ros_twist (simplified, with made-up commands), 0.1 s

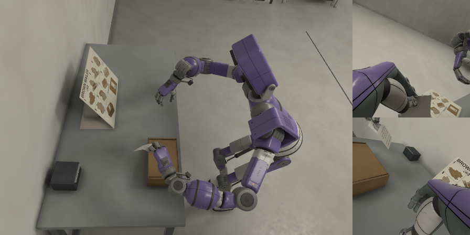R 524 -138 957, -5 2 -100, 89 45 -3, 44, tips 16 16 125, 21 74 125, 4 75 125, -13 76 122. L 587 195 1009, 43 -78 -46, -22 41 -89, 0, tips 15 -43 123, 21 -51 125, 9 -53 125, -12 -44 119. Base. Camera 632 872 2054, -11 -63 -77, -99 5 11

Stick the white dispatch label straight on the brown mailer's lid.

right_twist: {linear: {x: 0.038, y: 0.196, z: -0.014}, angular: {x: 0.05, y: 0.07, z: 0.82}}
right_gripper: {position: 0.036}
right_thumb: {thumb_x: 0.004, thumb_y: 0.016, thumb_z: 0.000}
right_index: {index_x: 0.000, index_y: -0.012, index_z: 0.000}
right_middle: {middle_x: 0.000, middle_y: -0.015, middle_z: 0.000}
right_ring: {ring_x: 0.000, ring_y: -0.015, ring_z: 0.000}
left_twist: {linear: {x: -0.147, y: -0.093, z: -0.071}, angular: {x: -0.10, y: -0.35, z: 0.88}}
left_gripper: {position: 0.000}
left_thumb: {thumb_x: 0.000, thumb_y: 0.000, thumb_z: 0.000}
left_index: {index_x: 0.000, index_y: 0.000, index_z: 0.000}
left_middle: {middle_x: 0.000, middle_y: 0.000, middle_z: 0.000}
left_ring: {ring_x: 0.000, ring_y: 0.000, ring_z: 0.000}
cmd_vel: {linear: {x: 0.000, y: 0.000}, angular: {z: 0.00}}
